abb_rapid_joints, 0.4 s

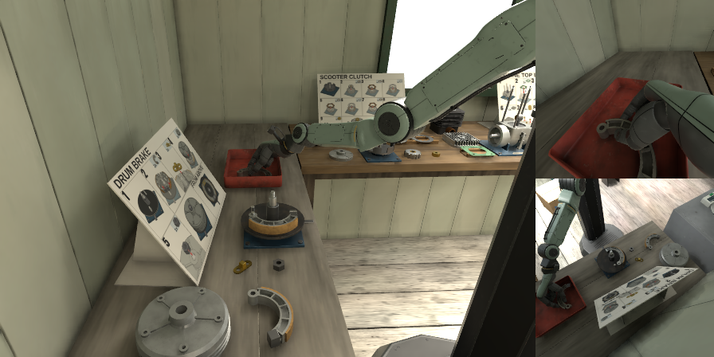R joints 67 37 38 24 -26 27, 459 -682 25, 66 -5 -75, -12 -99 -4, 8, tips 20 37 148, 22 73 150, 8 54 75, -14 51 67. Torso joints 684. Camera 729 441 575, -25 -85 -45, -96 29 0
MoveAbsJ [67.4,36.6,38.0,24.2,-25.5,27.4], vmax, fine, tool0;
g_MoveTo 7.7;
Set_thumb [20.4,36.7,148.5];
Set_index [21.6,73.3,150.2];
Set_middle [8.4,53.7,75.3];
Set_ring [-13.5,51.3,67.0];
Set_torso [683.8];

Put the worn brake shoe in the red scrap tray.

MoveAbsJ [67.3,36.5,38.1,23.2,-25.2,28.7], vmax, fine, tool0;
g_MoveTo 9.9;
Set_thumb [20.4,35.7,148.5];
Set_index [21.4,75.4,149.7];
Set_middle [8.4,53.8,75.3];
Set_ring [-13.5,50.5,67.5];
